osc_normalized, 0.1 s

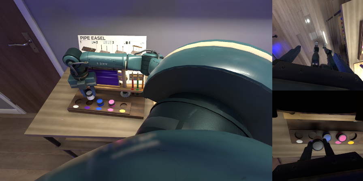R 493 -263 121, -2 1 -100, -74 -68 1, 35. L 376 180 337, 0 0 -100, 0 -100 0, 110. Base. Head -56 48. Camera 74 -65 592, 37 -55 -75, -83 -56 0

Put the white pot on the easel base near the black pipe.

[0.131, 0.070, -0.020, 0.000, 0.000, 0.000, 1.00, 0.000, 0.000, 0.000, 0.000, 0.000, 0.000, -1.00, 0.000, 0.000, 0.000, 0.000, 0.000]
